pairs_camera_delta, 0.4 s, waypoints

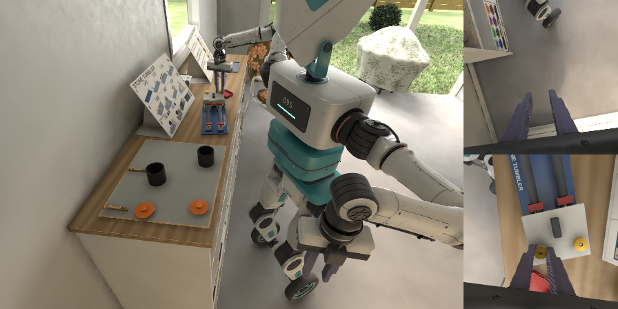R -66 -358 1448, -2 77 64, -96 -20 21, 22. L 189 267 580, -2 77 64, 99 12 -11, 32. Base. Camera 750, 2 -77 -64

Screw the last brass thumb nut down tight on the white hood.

R: position x=+0 y=+0 z=-1 rotation rx=-1.1 ry=+38.8 rz=+32.4 grip=-22 | L: position x=+0 y=+0 z=+0 rotation rx=+0.1 ry=-0.2 rz=+0.2 | base forward=+0 left=+0 turn_left=+0.0
